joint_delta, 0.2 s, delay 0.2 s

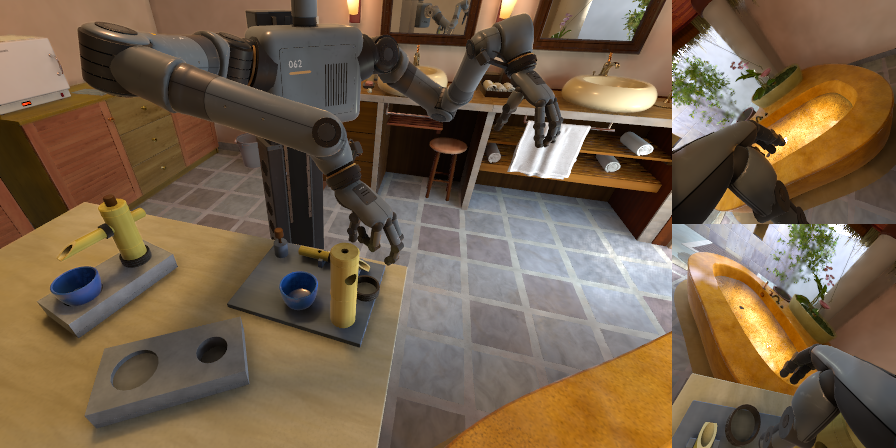R joints 83 71 -88 110 -114 45 -130, 542 -106 151, 1 0 -100, 94 34 1, 75, tips 17 0 124, 28 91 125, 6 92 125, -13 40 67. L joints 11 54 11 132 52 -99 31, 501 342 288, 0 0 -100, -100 0 0, 96, tips 17 13 122, 29 -106 123, 6 -107 125, -18 -107 121. Torso joints 685. Base. Camera 930 -415 553, -70 41 -58, 50 87 1

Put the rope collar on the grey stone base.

R448445464464393455570493t500502499i500500500m500498500r500499500 L501501501501502498501500 T499 B500500500
